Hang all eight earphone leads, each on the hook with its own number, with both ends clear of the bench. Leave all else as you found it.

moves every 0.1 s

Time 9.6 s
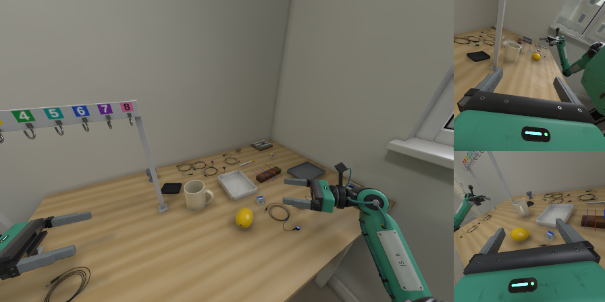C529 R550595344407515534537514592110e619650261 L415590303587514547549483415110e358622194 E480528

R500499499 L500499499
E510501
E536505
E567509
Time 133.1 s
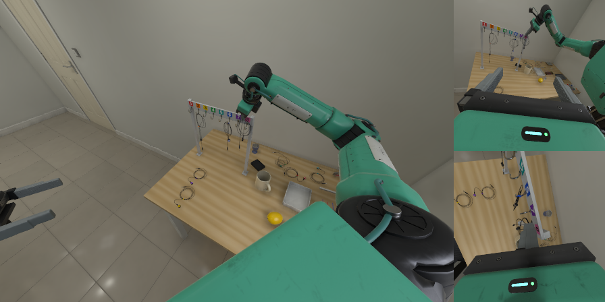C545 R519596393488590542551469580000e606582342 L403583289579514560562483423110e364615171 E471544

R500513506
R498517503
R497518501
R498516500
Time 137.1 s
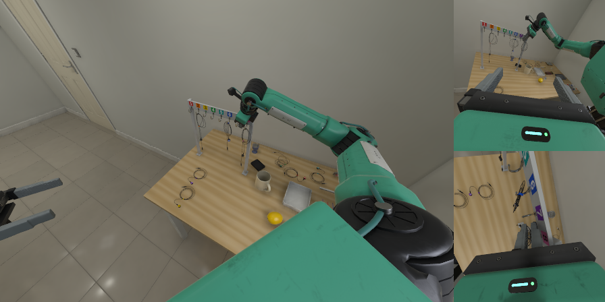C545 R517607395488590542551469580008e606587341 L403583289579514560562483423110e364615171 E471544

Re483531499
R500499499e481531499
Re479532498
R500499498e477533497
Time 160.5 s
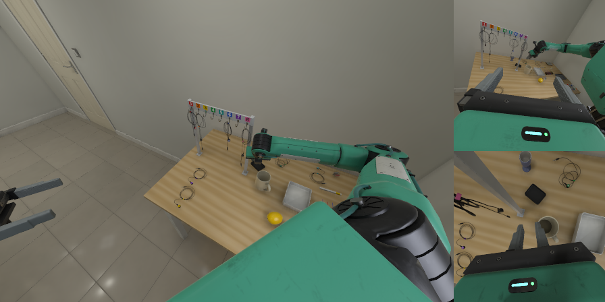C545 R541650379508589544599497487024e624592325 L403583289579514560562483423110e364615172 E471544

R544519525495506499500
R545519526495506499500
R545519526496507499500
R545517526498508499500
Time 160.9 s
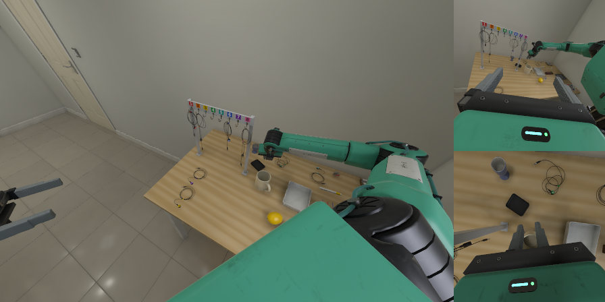C545 R560658391514592537597494478024e628588322 L403583289579514560562483423110e364615171 E471544

R544516525499509500500
R546515526500510500500e502497499
R545513526501511500500e501497500
R545512526502512501500
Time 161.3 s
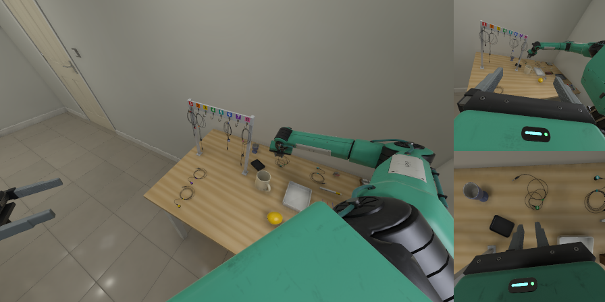C545 R579665403519592534593494463024e630586321 L403583289578514560562483423110e364615171 E471544

R544513525502512502500
R542515523502511501500
R534519519503511501500
R525524514503511501500
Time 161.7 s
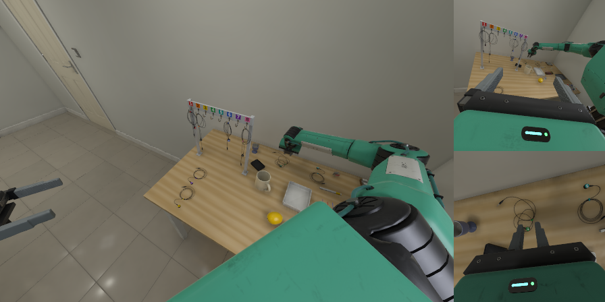C545 R597673414523592533585498447024e628589321 L403583289578514560562483423110e364615171 E471544

R513528508502509501500
R505529502502507501500
R501523499502506500500
R500514499501504500500
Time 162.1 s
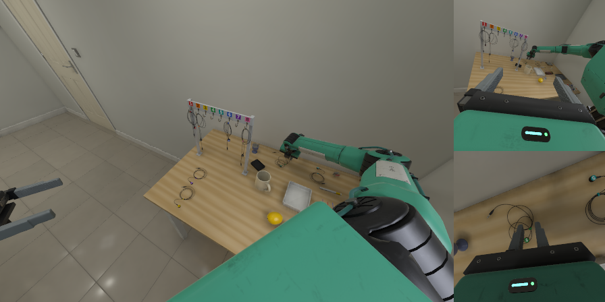C545 R601684416525592532579500438024e624596322 L403583289578514560562483423110e364615171 E471544

R499506499501502500500
hold
hold
hold
hold
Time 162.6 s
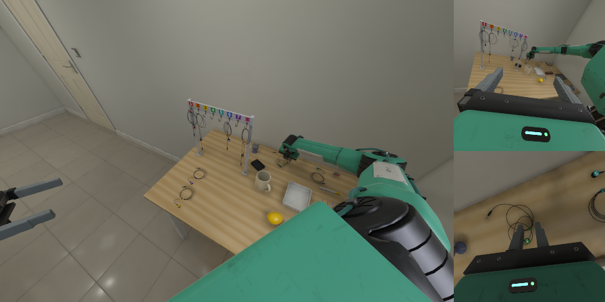C545 R601687416526591532577501436024e623598323 L403583289579514560562483423110e364615171 E471544

hold
R498498499
hold
R499498499
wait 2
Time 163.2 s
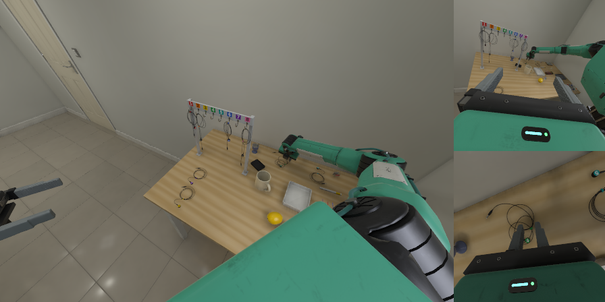C545 R600687416526591532577501436024e623598323 L403583289579514560562483423110e364615171 E471544

R503502500500503500508
R505506502500505500500
R506511503500506499500
R505513502500506499500
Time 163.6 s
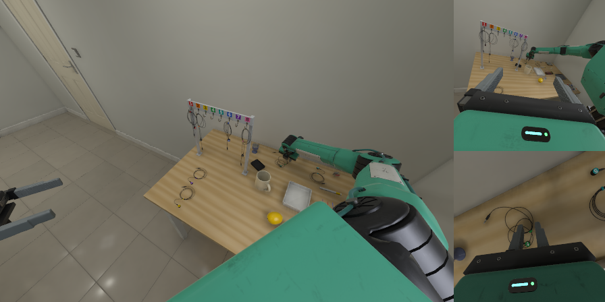C545 R602690417528591530573500432024e620600324 L403583289579514560562483423110e364615171 E471544

R503512500500504500500
R501510499
R501507499
R501504499
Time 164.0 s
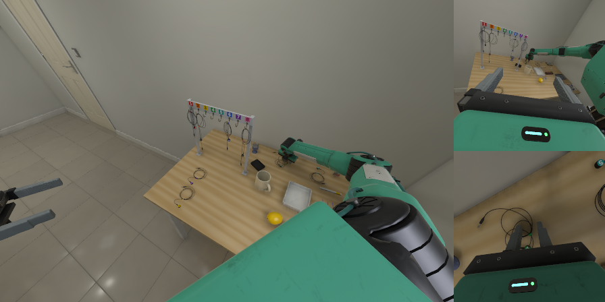C545 R603695418529591529570500429032e618603324 L403583289579514560562483423110e364615171 E471544

hold
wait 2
R500499499
R500501499
R499503499
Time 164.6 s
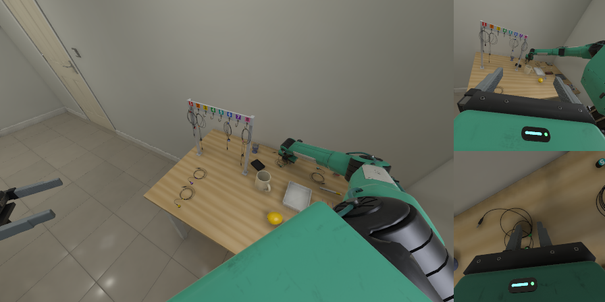C545 R603696418529591529570500429032e617604324 L403583289579514560562483423110e364615171 E471544

R499503499
R500503499
R501502499
R500502499
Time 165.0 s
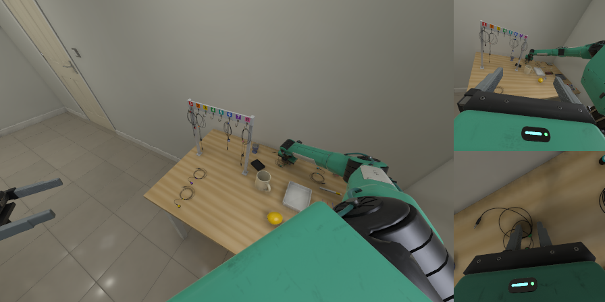C545 R603698418529591529570500429032e617605325 L403583289579514560562483423110e364615171 E471544

R500503499
R500503499
R500503499
R500503499
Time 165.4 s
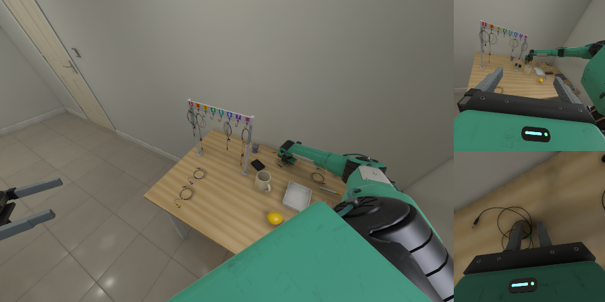C545 R603699418529591529570500429032e616606325 L403583289579514560562483423110e364615171 E471544

R500503499
hold
R500504499
R500504499500500500468
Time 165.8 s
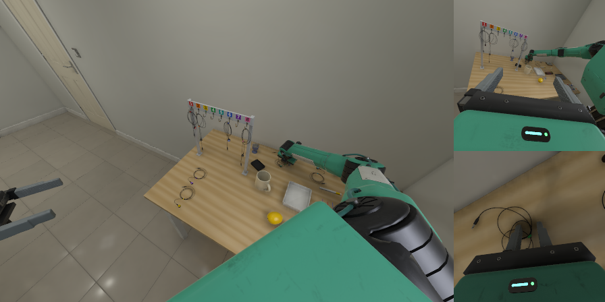C545 R603699418530591529570500429032e616606325 L403583289579514560562483423110e364615172 E471544

hold
R500503499
hold
R501504499
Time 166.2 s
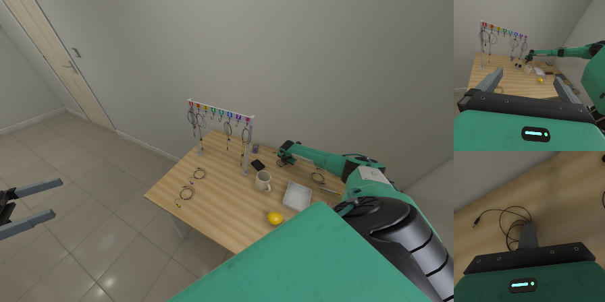C545 R603699418530591529570500429000e616606325 L403583289579514560562483423110e365615172 E471544

hold
hold
hold
hold
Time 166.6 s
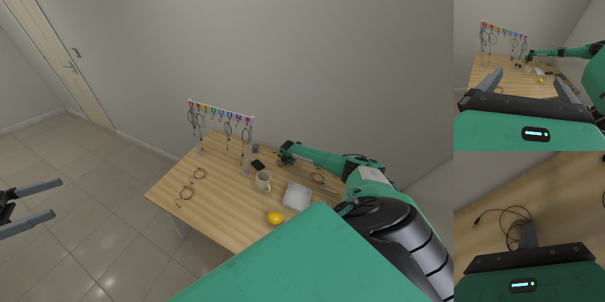C545 R603699418530591529570500429000e616606325 L403583289579514560562483423110e365615172 E471544

hold
hold
hold
hold
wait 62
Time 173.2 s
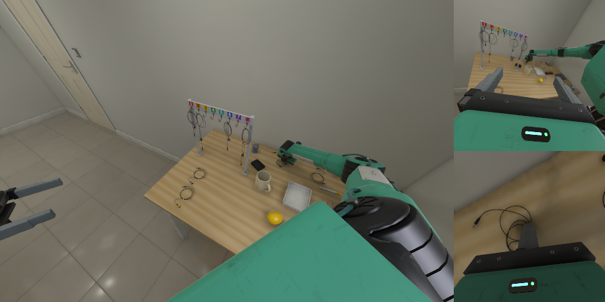C545 R603699418530591529570500429000e616606325 L403583289579514560562483423110e365615172 E471544

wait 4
R501494499
R501487499
R501475499
R500465498499499499500
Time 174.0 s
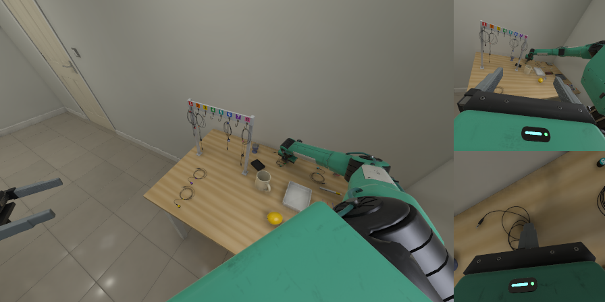C545 R603694418530591529570500429000e618603324 L403583289579514560562483423110e364615171 E471544

R500456497496496498500
R500452497494494497500
R500449498492492496500
R500446498491490495500
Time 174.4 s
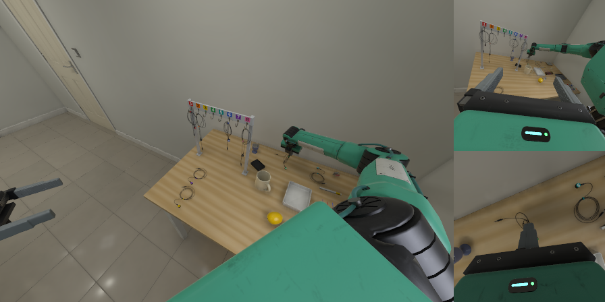C545 R603674417531592525576491436000e623593324 L403583289579514560562483423110e364615171 E471544

R500444498490489494500
R500444498489488495500
R500443498489488495500
R499445497489489496500
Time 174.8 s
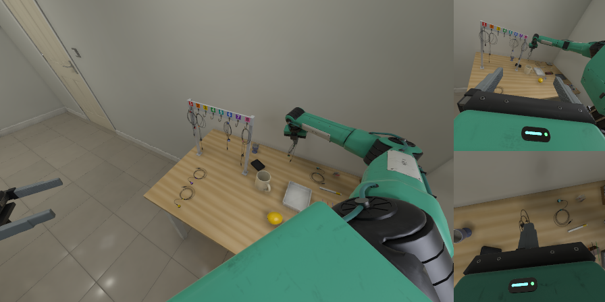C545 R603650417535592517585476453000e625585326 L403583289579514560562483423110e364615171 E471544

R496449496490489497500
R492452494491489498500
R486458490492489500500
R479462486494489502500
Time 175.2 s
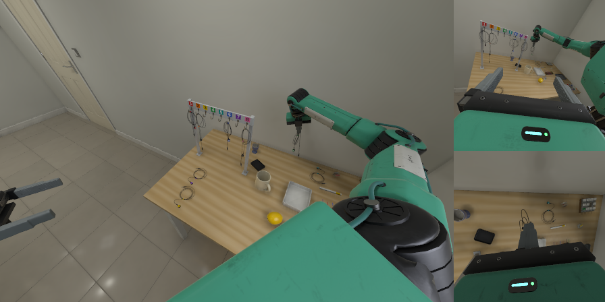C545 R599629415535593510591469473000e625580328 L403583289579514560562483423110e364615171 E471544

R472470482496489504500
R466476479497489505500
R460482476498489507500
R455486474499488509500
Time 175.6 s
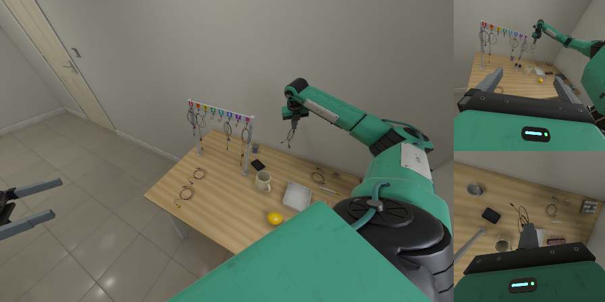C545 R585618406526596511596475490000e626577327 L403583289579514560562483423110e364615171 E471544

R451488473501488510500
R451489473501489510500
R451489472501489510500
R451489472502488510500
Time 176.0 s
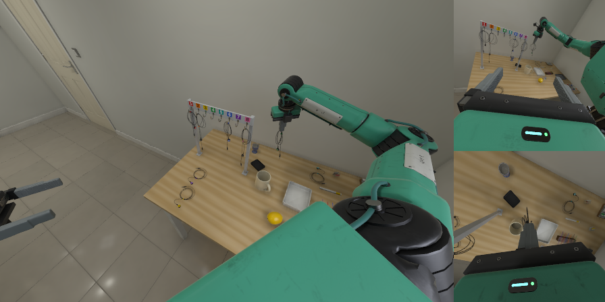C545 R564613395511598516599488507000e627577326 L403583289579514560562483423110e364615171 E471544

R450488472503488509500
R450488472503488509500
R450489476503488509500
R449489480504488507500e483510515
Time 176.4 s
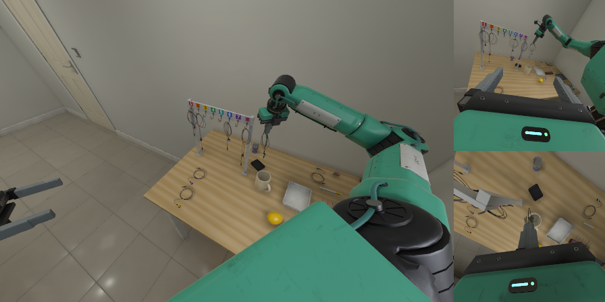C545 R543608383495598521597500525000e624580329 L403583289579514560562483423110e364615172 E471544

R449489485504488505500
R449489491505487503500
R450491499506487500500
R450491504506487499500
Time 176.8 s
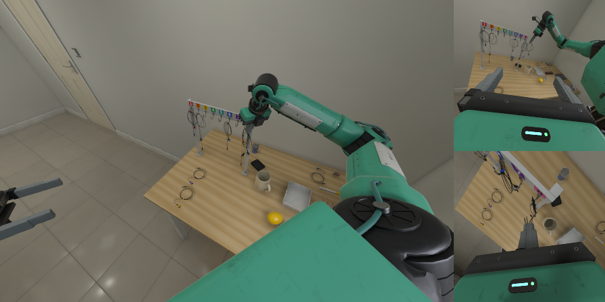C545 R521604379486596526590501543000e610585339 L403583289579514560562483423110e364615171 E471544

R450492510506487497500
R449492514507487495500
R449492516507488494500e448492525
R449492517507488493500e452485522
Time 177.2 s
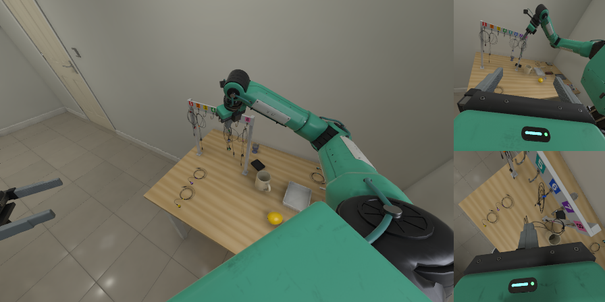C545 R498601385487594532580491560000e588586350 L403583289579514560562483423110e365615171 E471544

R450492518507487493500e450484519
R452493518507487493500
R458493519506488494500
R467494520505489495500
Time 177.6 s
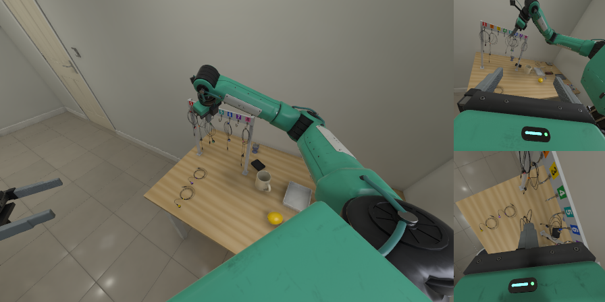C545 R477599393490592538565477572000e568580356 L403583289579514560562483423110e365614171 E471544

R480495521505491496500
R493497522504492497500
R503498522502493498500
R509499519501495499500
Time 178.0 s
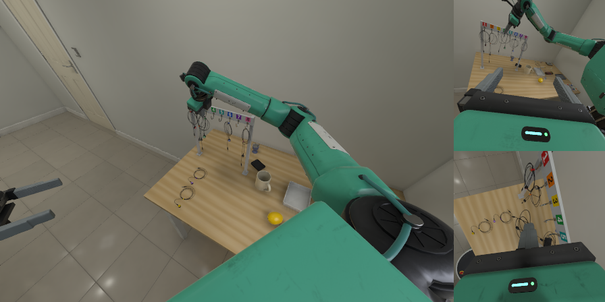C545 R472598402490590541554470579000e562577357 L404583289579514560562483423110e365614171 E471544

R509499513501496500500
R506499508
hold
hold
